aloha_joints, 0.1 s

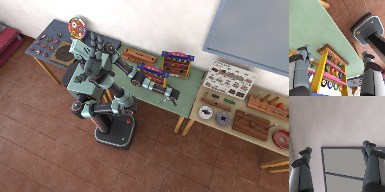R joints 104 -10 102 -35 -41 -76, 320 -260 2089, 22 -31 93, 15 95 28, 126, tips 0 -75 146, 12 74 147, -12 74 147. L joints 44 -11 42 -19 -99 48, 581 184 996, -19 22 -96, -76 -65 0, 126, tips 0 76 146, 12 -74 146, -12 -74 146. Torso joints 923. Base. Camera 591 -562 2553, -13 42 -90, 97 25 -3
[0.773, -0.185, 0.738, -0.333, -1.736, 0.832, 1.00, 0.000, 0.076, 0.146, 0.012, -0.074, 0.146, -0.012, -0.074, 0.146, 1.809, -0.175, 1.774, -0.614, -0.713, -1.331, 1.00, 0.000, -0.075, 0.146, 0.012, 0.074, 0.147, -0.012, 0.074, 0.147, 0.923, 0.000, 0.000, 0.000]

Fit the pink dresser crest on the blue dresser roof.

done
